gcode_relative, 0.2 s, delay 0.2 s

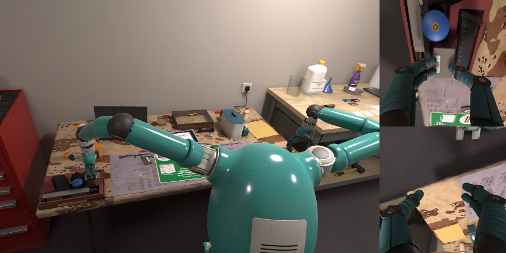R 371 -325 191, 0 0 -100, 0 100 0, 76, tips 0 -47 146, 12 46 147, -12 46 147. L 218 726 89, -1 1 -100, 96 26 0, 22, tips 0 19 144, 12 -20 146, -12 -20 146. Base. Camera -628 358 943, 84 -7 -54, -2 -100 9

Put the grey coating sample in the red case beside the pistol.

T1 G91 G1 X0.0 Y0.0 Z0.0 A0.0 B0.0 C0.0 S75.9
T2 G91 G1 X-0.9 Y-0.5 Z-8.5 A0.0 B0.0 C0.0 S7.0
